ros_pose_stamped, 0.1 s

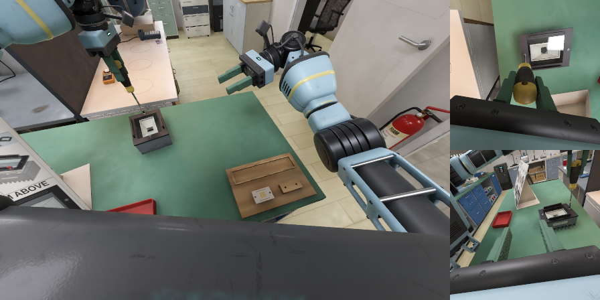R 565 27 247, -45 85 -26, 88 47 0, 50. L 623 372 234, -1 0 -100, -99 -17 1, 33. Base. Head 4 55. Camera 162 5 489, 58 4 -82, 6 -100 0
right_pose: {position: {x: 0.5653, y: 0.0267, z: 0.2467}, orientation: {x: -0.408, y: -0.679, z: -0.316, w: 0.522}}
right_gripper: {position: 0.0500}
left_pose: {position: {x: 0.6228, y: 0.3722, z: 0.2340}, orientation: {x: 0.764, y: -0.645, z: -0.007, w: 0.004}}
left_gripper: {position: 0.0331}
base: {forward: 0.0000, left: 0.0000, turn_left: 0.000}
head: {pan: 0.065, tilt: 0.956}

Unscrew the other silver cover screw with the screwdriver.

right_pose: {position: {x: 0.5659, y: 0.0268, z: 0.2468}, orientation: {x: -0.407, y: -0.680, z: -0.316, w: 0.522}}
left_pose: {position: {x: 0.6218, y: 0.3700, z: 0.2310}, orientation: {x: 0.899, y: -0.437, z: -0.006, w: 0.005}}
left_gripper: {position: 0.0002}
head: {pan: 0.063, tilt: 0.954}
